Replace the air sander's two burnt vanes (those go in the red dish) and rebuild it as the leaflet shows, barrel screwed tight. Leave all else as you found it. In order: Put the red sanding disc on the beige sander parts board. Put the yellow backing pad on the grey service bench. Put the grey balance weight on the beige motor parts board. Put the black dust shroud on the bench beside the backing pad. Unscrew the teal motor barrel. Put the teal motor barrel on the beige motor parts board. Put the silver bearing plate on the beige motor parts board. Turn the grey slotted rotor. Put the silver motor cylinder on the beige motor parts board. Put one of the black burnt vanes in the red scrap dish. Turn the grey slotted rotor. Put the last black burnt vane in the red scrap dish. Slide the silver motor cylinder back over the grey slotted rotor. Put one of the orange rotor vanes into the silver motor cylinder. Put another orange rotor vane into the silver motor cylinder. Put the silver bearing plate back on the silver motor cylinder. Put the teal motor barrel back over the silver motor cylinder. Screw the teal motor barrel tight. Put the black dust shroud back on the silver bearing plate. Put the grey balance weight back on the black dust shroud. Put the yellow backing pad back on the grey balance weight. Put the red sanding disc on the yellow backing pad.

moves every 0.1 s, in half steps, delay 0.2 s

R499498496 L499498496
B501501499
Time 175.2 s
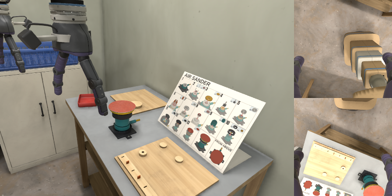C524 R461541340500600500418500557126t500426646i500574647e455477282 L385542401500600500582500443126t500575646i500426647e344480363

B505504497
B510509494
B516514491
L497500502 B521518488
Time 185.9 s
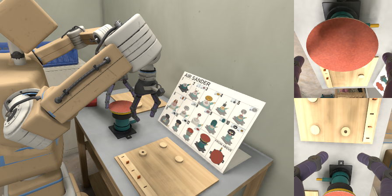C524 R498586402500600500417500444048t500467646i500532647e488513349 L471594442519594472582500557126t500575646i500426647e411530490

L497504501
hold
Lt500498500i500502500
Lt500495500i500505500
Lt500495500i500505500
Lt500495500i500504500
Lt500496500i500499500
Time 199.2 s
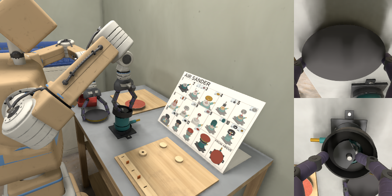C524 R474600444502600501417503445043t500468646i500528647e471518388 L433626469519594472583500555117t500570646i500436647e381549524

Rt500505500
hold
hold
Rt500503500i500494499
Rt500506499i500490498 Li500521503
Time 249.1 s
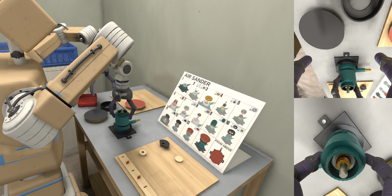C524 R471610442500600500400500493059t500462645i500538646e470518388 L442596481519594472583500556105t500561646i500439647e377529519

R500496496501378498500
R500496496501378498500e497500501
R500496496501380498500e504504502
R500496496500380500500e504506502
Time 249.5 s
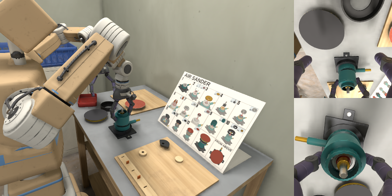C524 R471610442500600500444500417059t500462645i500538646e468516388 L442596481519594472583500556105t500561646i500439647e377529519

R500496496502380501500e504504502
R500496496502378501500e499500502
R500496496503380499500e499500502
R499496497501380498500e501504503
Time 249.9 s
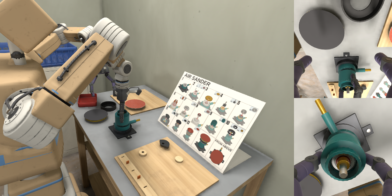C524 R471610442499600500530500405059t500462645i500538646e468516388 L443596481519594472583500556105t500561646i500439647e378529519

R501496498502380501500e501504503
R502496496502380501500e502502501
R501496498502380501500
R501496498502388501500t500533490i500453482
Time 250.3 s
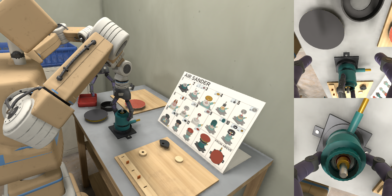C524 R471610442500600500593500463059t500462645i500538646e468516388 L443596480519594472583500556105t500561646i500439647e378529519

R501496498502428501500t500512498i500482497
Rt500499500i500501500
R499496497500496500500t500497500i500503500
Rt500496500i500505500
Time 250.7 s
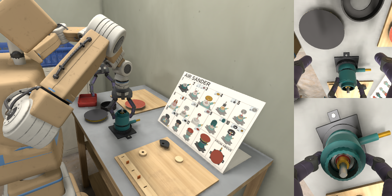C524 R471610442500600500596500527061t500461645i500538646e466514388 L442596480519594472583500556105t500561646i500439647e378529519

Rt500494500i500507500
hold
Rt500497500i500503500
hold
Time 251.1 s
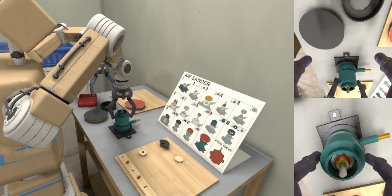C524 R471610442500600500596500528072t500455645i500544646e466514388 L443596480519594472583500556105t500561646i500439647e378529519

hold
R499498497500550500500
R499498497500600500500
R499498497500620500500
R499498497500618500500
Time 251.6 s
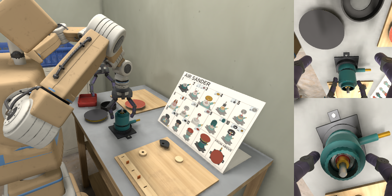C524 R471610442500600500600500503076t500453645i500546646e468516388 L442596480519594472583500556105t500561646i500439647e378529519

R499498497500618500500
R499498497500620500500
R500498496500622500500
R500498496498620499500
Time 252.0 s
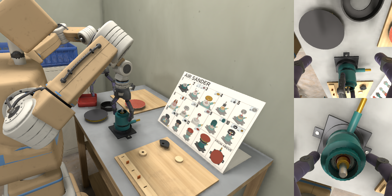C524 R471610442499600500565501424076t500453645i500546646e473520388 L443596480519594472583500556105t500561646i500439647e378529519

R499498497498620499500
R497498496500620500500
R499498497500620500500e505512503
R499498497500620500500e495500504
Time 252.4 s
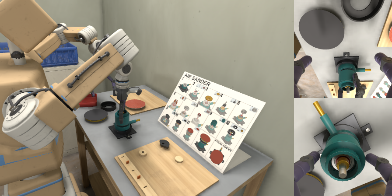C524 R472610442500600500481500402076t500453645i500546646e476525388 L443596481519594472583500556105t500561646i500439647e377529519

R497498496500620500500e495498504
R497498496500622500500e498502504
R499498497500620500500e500506504
R499498497500622500500e498502504
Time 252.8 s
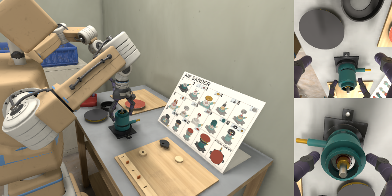C524 R471610442500600500411500454076t500453645i500546646e476525388 L442596480519594472583500556105t500561646i500439647e377529519

R499498497499620502500e498502504
R499498497499620502500e498504504
R500496496500618500500e499502502
R500496496500620500500e499500502
